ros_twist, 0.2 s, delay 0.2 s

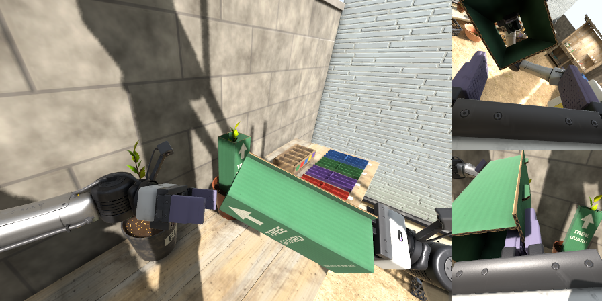R 513 -200 357, 25 90 36, 84 -38 38, 2. L 498 56 386, -9 -100 2, -83 8 55, 94. Base. Head 3 27. Camera 251 5 622, 89 5 -45, 5 -100 0

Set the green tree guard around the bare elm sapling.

right_twist: {linear: {x: 0.018, y: 0.018, z: -0.003}, angular: {x: 0.58, y: 0.29, z: 0.27}}
right_gripper: {position: 0.000}
left_twist: {linear: {x: -0.015, y: -0.012, z: 0.066}, angular: {x: -0.08, y: -0.23, z: 0.23}}
left_gripper: {position: 0.094}
cmd_vel: {linear: {x: 0.000, y: 0.000}, angular: {z: 0.00}}
head: {pan: 0.00, tilt: 0.00}
